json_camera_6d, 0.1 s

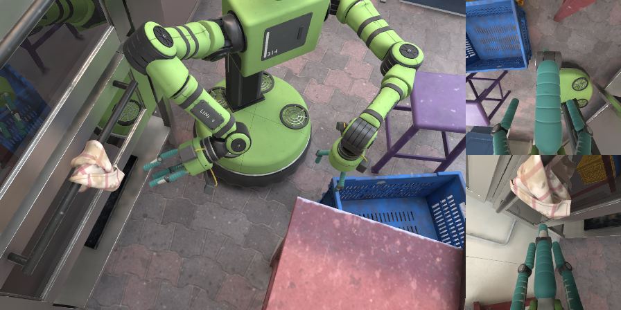R -198 50 888, -91 40 13, -23 -73 64, 36. L 302 50 1058, -1 44 90, -90 40 -20, 102. Camera 1639, 1 -44 -90
{"right": {"position": [-0.198, 0.050, 0.888], "rotation": [-0.352, -0.552, -0.755, -0.228, -0.732, 0.642], "gripper": 0.036}, "left": {"position": [0.302, 0.050, 1.058], "rotation": [0.442, 0.809, -0.388, -0.897, 0.396, -0.197], "gripper": 0.102}}

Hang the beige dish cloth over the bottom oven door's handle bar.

{"right": {"position": [-0.170, 0.043, 0.877], "rotation": [-0.369, -0.498, -0.785, -0.281, -0.745, 0.605], "gripper": 0.036}, "left": {"position": [0.301, 0.050, 1.058], "rotation": [0.442, 0.808, -0.389, -0.897, 0.395, -0.198], "gripper": 0.102}}
